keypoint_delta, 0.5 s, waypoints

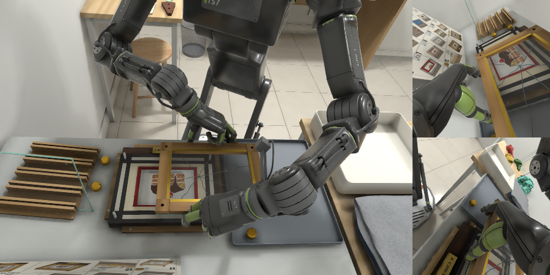R 59 589 500, 3 98 -18, 99 0 13, 96, tips 17 -12 123, 24 106 124, 6 106 125, -10 40 66, -21 39 60. L 67 584 283, -3 98 20, 99 0 14, 96, tips 11 10 122, 23 -99 126, 6 -107 125, -10 -40 66, -21 -39 59. Base. Camera 1452, 7 75 66, 100 -9 0

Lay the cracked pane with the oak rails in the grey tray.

R588499504498500498498501496t494496498i500500500m495498500r500500500l500500500 L587501512489500499516501507t507498501i506507501m500499500r500500500l500500500 B500500500
